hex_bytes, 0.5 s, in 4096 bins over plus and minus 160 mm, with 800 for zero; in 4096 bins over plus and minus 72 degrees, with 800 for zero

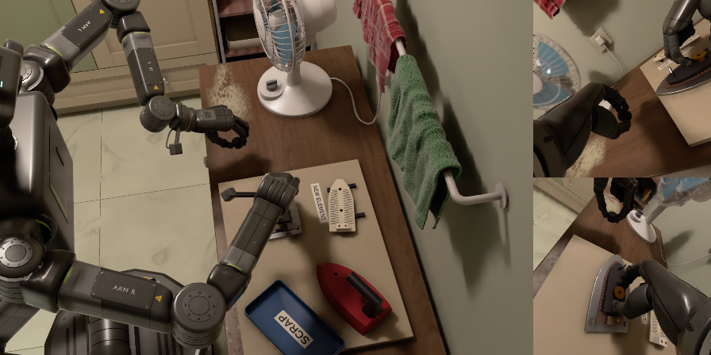R -58 1291 830, 1 100 -1, 8 1 100, 32, tips 15 23 124, 23 71 125, 6 70 125, -10 41 60, -22 41 54. L -159 1271 1012, 37 93 8, -91 37 -19, 19, tips 14 -30 124, 24 -63 125, 6 -65 125, -10 -43 56, -22 -42 51. Camera 1343, -5 82 58, 100 6 0

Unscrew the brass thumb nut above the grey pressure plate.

80380C802811803C9AA498008008008008008008008008008017F682480D7EB8378017FF800800800800F6580C7E08007FA7FE7FF80281580280180F80F80980080E
